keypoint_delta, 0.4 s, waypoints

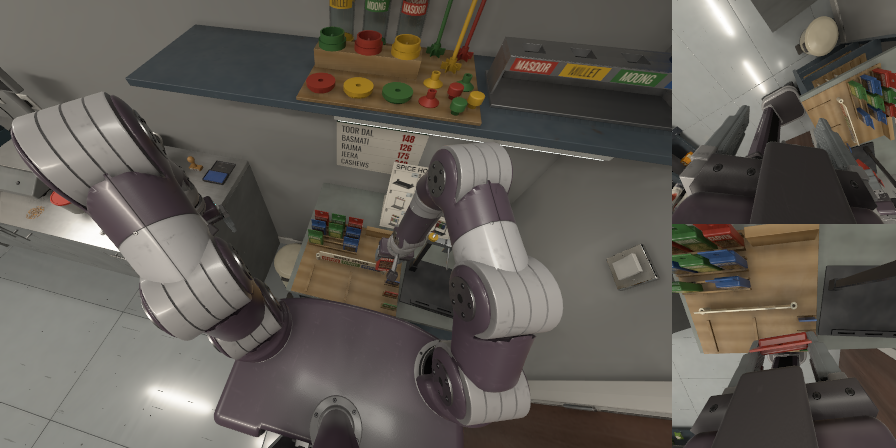R 174 749 340, -3 98 18, 99 5 -12, 62. L -335 592 333, 0 100 0, 81 0 59, 94. Base. Camera 983, 0 85 53, 100 0 0

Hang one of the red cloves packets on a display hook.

R612509394532487560519482541 L501500500499499500499499500 B500500500
